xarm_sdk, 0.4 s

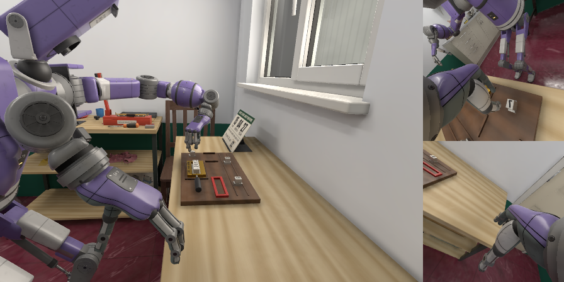R 440 -310 108, 0 0 -100, 100 0 0, 96, tips 15 -12 123, 21 106 124, 4 106 125, -13 107 122. L 513 300 73, 0 -2 -100, 60 80 -1, 14, tips 15 -26 124, 15 -68 126, 7 -43 74, -10 -40 66. Camera 528 -614 372, 7 96 -28, 100 -6 4
right.set_servo_cartesian([439.7, -309.9, 107.8, -179.8, 0.0, 90.0])
right.set_gripper_position(850)
right.move_thumb(15.0, -12.0, 123.1)
right.move_index(21.1, 105.7, 124.2)
right.move_middle(4.0, 106.3, 125.3)
right.move_ring(-12.5, 106.7, 121.6)
left.set_servo_cartesian([512.7, 299.5, 72.8, -179.2, 0.5, 143.0])
left.set_gripper_position(125)
left.move_thumb(14.7, -26.4, 124.0)
left.move_index(15.5, -67.6, 125.6)
left.move_middle(6.6, -43.4, 74.1)
left.move_ring(-9.8, -40.3, 65.7)

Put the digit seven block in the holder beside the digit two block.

right.set_servo_cartesian([439.7, -309.8, 107.7, -179.8, -0.1, 90.0])
left.set_servo_cartesian([508.7, 325.4, 73.8, -179.8, 0.1, 107.9])
left.set_gripper_position(122)
left.move_thumb(14.8, -26.2, 124.1)
left.move_index(15.4, -67.4, 125.5)
left.move_middle(6.6, -43.5, 74.3)
left.move_ring(-9.8, -40.1, 65.2)
